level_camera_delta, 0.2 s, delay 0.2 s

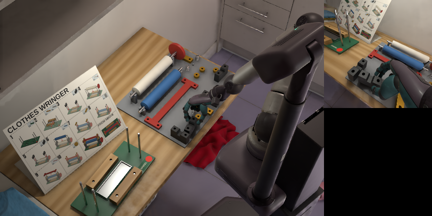R 130 1482 1127, -16 94 -30, -89 0 46, 30, tips 15 25 124, 24 70 125, 6 70 125, -10 40 66, -21 39 59. Base. Camera 1534, 0 78 63, 100 0 0

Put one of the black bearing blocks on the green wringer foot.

R500504500500500500501t500500500i500496500m500498501r500500500l500500500 B500500500
